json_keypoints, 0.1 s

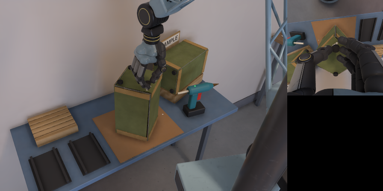R 569 236 351, 0 2 -100, -21 98 2, 18, tips 0 -19 175, 30 16 177, 0 22 178, -30 16 177. Base. Camera -243 426 986, 74 -16 -65, -19 -98 3
{"arm": {"points": [568.7, 233.6, 471.2, 572.8, 217.2, 350.9, 565.0, 254.3, 351.5], "thumb": [0.0, -18.9, 174.7], "index": [30.3, 15.6, 176.8], "middle": [0.0, 22.3, 178.3], "ring": [-30.3, 16.4, 176.6]}, "base": [0.0, 0.0, 0.000]}

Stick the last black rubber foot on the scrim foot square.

{"arm": {"points": [568.1, 232.5, 469.8, 570.1, 222.9, 349.7, 565.3, 245.7, 350.0], "thumb": [0.0, -14.0, 173.5], "index": [30.3, 16.3, 176.9], "middle": [0.0, 15.6, 176.4], "ring": [-30.3, 17.1, 176.7]}, "base": [-0.1, 0.0, 0.000]}
